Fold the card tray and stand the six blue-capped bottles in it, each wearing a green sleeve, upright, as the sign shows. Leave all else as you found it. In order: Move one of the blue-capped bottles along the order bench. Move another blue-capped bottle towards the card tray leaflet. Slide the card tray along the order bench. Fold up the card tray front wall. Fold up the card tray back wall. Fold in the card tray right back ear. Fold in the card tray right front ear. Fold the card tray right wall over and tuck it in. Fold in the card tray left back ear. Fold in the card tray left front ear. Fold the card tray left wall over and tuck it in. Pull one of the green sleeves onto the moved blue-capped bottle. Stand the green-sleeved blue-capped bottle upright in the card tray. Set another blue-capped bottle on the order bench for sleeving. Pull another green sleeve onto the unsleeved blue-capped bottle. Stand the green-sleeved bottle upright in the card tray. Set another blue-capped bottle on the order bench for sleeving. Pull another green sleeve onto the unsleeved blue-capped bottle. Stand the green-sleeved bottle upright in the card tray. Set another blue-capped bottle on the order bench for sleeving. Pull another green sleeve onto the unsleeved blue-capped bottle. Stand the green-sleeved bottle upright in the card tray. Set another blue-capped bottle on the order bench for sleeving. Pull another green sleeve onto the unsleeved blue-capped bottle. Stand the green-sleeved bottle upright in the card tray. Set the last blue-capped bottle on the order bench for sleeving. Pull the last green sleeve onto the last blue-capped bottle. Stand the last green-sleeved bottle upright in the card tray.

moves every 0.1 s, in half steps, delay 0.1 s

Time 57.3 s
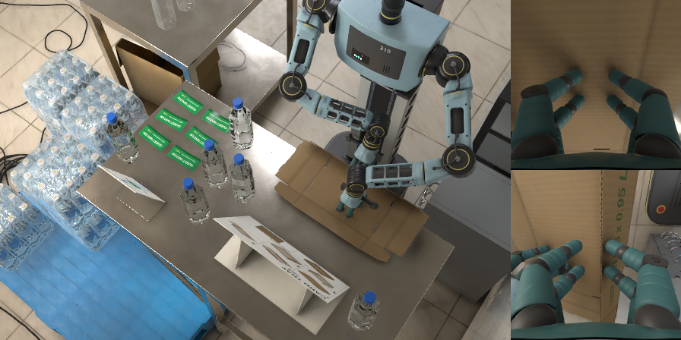C562 R563949483478594474559534573028t519476631i519520630m481519630r481477631e507886530 L553960453500600500436500423030t519523631i519476631m481477631r481523631e624877450

R478454514530498476500m500502500 L504498504i500497501
R444472476538498470500t500501500i500501501r500501500 L504470504t500503501i500496501m500493502r500500501
R426496458534498474500t500504499i500496500m500497500r500505499 L498446498502502498500t500503500i500494500m500492501r500502500
R428518464524500480500t500513496i500482495m500483495r500520494 L488428486504500496500t500502500i500497500m500497500r500503500
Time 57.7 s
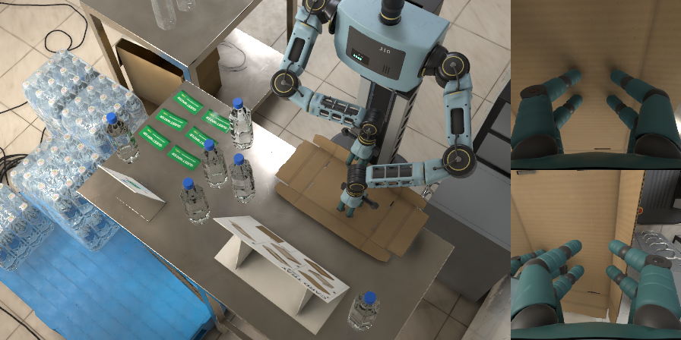C562 R558943484492599490562513578029t519477631i519522631m481521630r481477631e500885532 L554957453500600500436500423037t519526631i519473632m481472632r481523631e625875450

R436536478514500488500t500505499i500493499m500495500r500508498 L476434464506500494500i500500499m500501499
R440554488508500492500t500513496i500482493m500483494r500519493 L460450442508500492500t500499500i500502500m500503499r500502500
R448562490506500494500t500495502i500508503m500508503r500492503 L446470420508498492500m500503499
R460568492506500494500 L438488408510498492500
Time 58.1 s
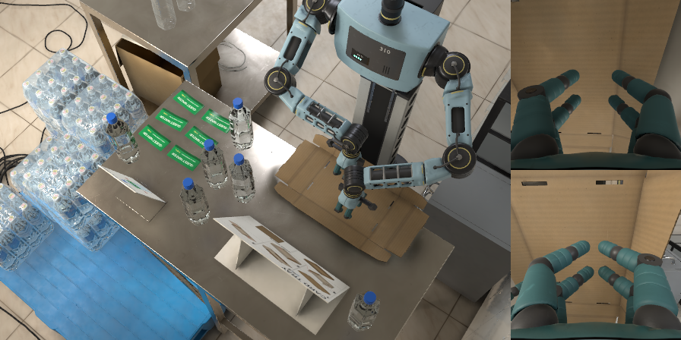C562 R550948481497600497562504578004t519488628i519508627m481508627r481492627e497886535 L550949447503600503436504423037t519526631i519473631m481472632r481525631e623872449

R474562496t500492503 L440506412510498492500i500501500
R486554500 L450520424508498494500
R494540504 L466532450
R500528504 L482538474
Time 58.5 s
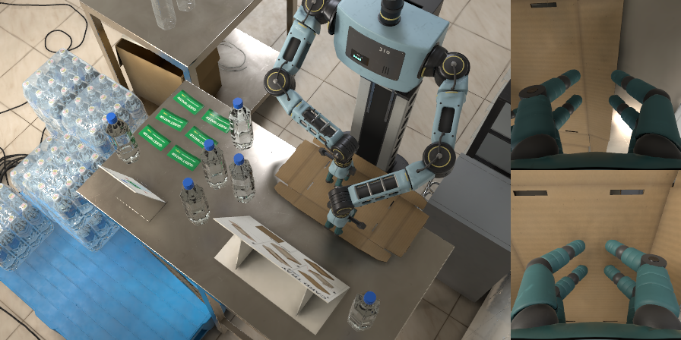C562 R546959480500600500562500578024t519480631i519520631m481519631r481481631e497889537 L541951433508599510437513423036t519526631i519474632m481474631r481526631e606874452

R500518504 L492540490498500500500
R502514502 L498542498
R500516502 L500534502
L500522502
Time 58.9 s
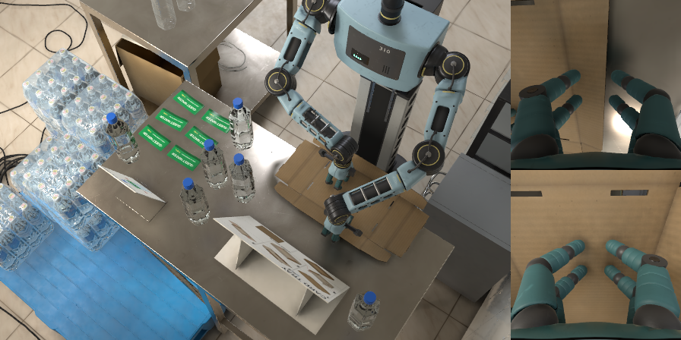C562 R546960480499600499562501578024t519479631i519520631m481519631r481480631e497890537 L540956432508599510437513423036t519526631i519474632m481474631r481526631e603876454

Rt500501500m500501501
hold
L502502500
Ri500501501m500502501
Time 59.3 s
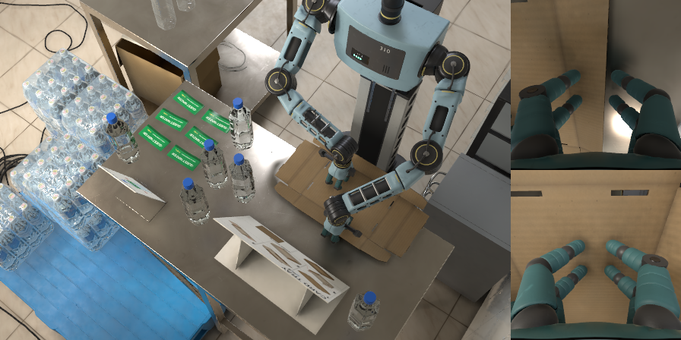C562 R546960480499600499562501578024t519480631i519520631m481519631r481480631e497890537 L540958432508599509437512423036t519526631i519474632m481474631r481526631e602877455

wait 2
L500500500
Rt499501500 L500500498
hold
Rr500499500
Rm500502502r500499501
Ri500501502m500503502
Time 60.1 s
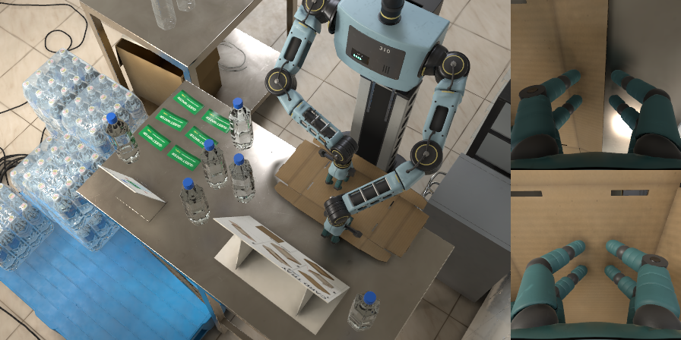C562 R546960480500600500562501578023t518480631i519520631m481519631r481480631e497890537 L540958431508599509437512423036t519526631i519474632m481474631r481526631e602877455

hold
R500516502500500500500
L502502500
Rt501500500i500502501r500499500 L504508504
L506512506
Rm500504501 L508510508
Rt500500501 L508506508
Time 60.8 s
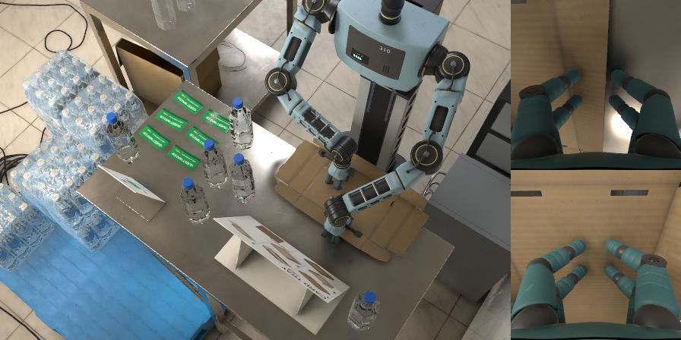C562 R546960480500600500562500578023t518480631i519519631m481519631r481480631e497890537 L541959432508599509437512423036t519526631i519474632m481474631r481526631e602878455

L508502508
Rt500499501m500505502 L506500508
Ri500502502r500498501 L506494508
L508488510
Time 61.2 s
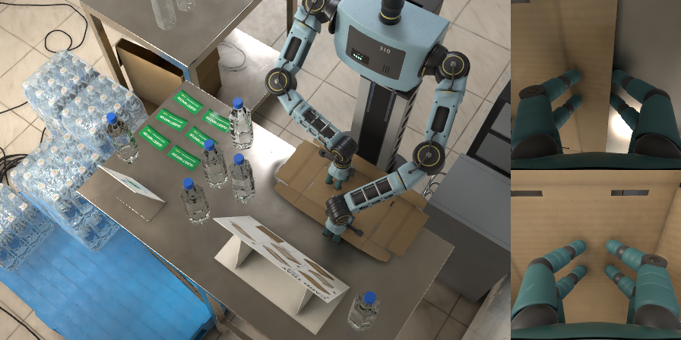C562 R546960480500600500562500578023t519481631i519520631m481519631r481480631e497890537 L542960433508599509437512423036t519526631i519474632m481474631r481526631e604878454

L510480512
L514476516502500498500
Rt500498500i500503501 L516474520504500496500r500498499
Rm500505501 L518474522506500494500r500497499
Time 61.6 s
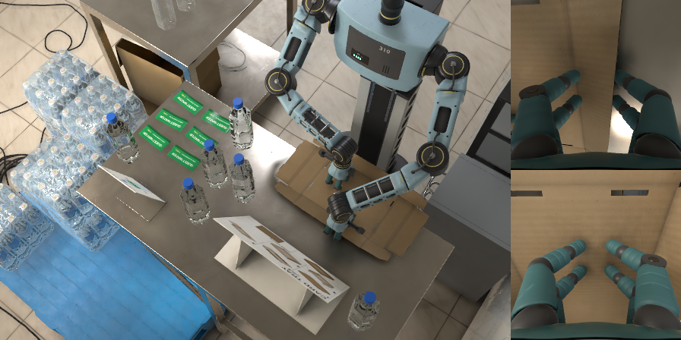C562 R546960480500600500562500578023t519481631i519520631m481519631r481480631e497890537 L543958434508599509437512423038t519528631i519474632m481474631r481528632e607877453

R500516502 Lt500497499r500495499
Rm500505501 Li500503499m500502500r500496499
Rt500498501 L504496508504500498500t500494498i500508498m500507498r500491498
Lt500490498i500513497m500512497r500486497
